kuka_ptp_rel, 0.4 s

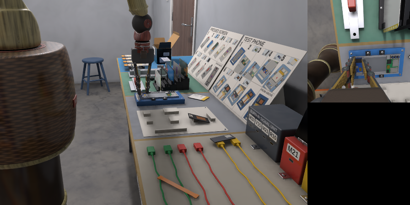R joints -30 26 42 95 -1 17 -62, 449 241 851, 0 0 -100, 100 4 0, 21. Torso joints 336. Camera 377 -912 1217, 10 93 -35, 99 -10 0

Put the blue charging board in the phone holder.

PTP_REL {A1 0.17, A2 0.38, A3 -0.38, A4 -0.15, A5 1.05, A6 0.53, A7 -1.20}
GRIP(31.3)
